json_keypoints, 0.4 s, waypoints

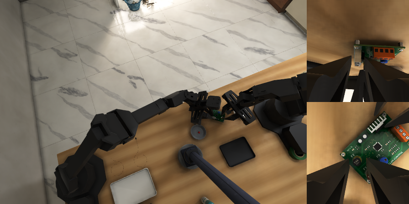R 115 -219 29, -5 24 -97, 97 23 1, 18. L 134 -160 28, -46 -62 -64, 80 -60 0, 14. Camera 16 130 735, 35 -7 -93, -30 -95 -4
{"right": {"points": [121.2, -247.1, 145.3, 96.9, -223.0, 28.7, 133.9, -214.3, 29.0]}, "left": {"points": [188.6, -85.9, 104.9, 147.3, -170.2, 28.2, 120.2, -150.1, 28.1]}}

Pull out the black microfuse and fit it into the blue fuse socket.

{"right": {"points": [121.0, -246.3, 143.0, 96.5, -222.5, 26.4, 133.8, -213.5, 26.7]}, "left": {"points": [188.3, -86.5, 103.4, 147.0, -170.8, 26.8, 120.0, -150.8, 26.7]}}
